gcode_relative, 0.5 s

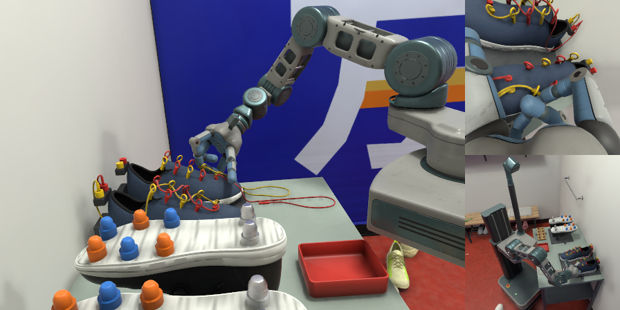R 599 233 82, 0 86 -51, 100 1 0, 83, tips 0 -126 136, 8 0 128, 0 -24 99, -9 0 128. Base. Camera -122 708 433, 72 -60 -34, -66 -75 -7

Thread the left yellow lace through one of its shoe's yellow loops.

G91 G1 X0.7 Y0.0 Z0.5 A0.0 B0.0 C0.0 S83.6
M100 (index) -3.2 0.0 -2.3
M100 (ring) 3.7 0.0 -3.0
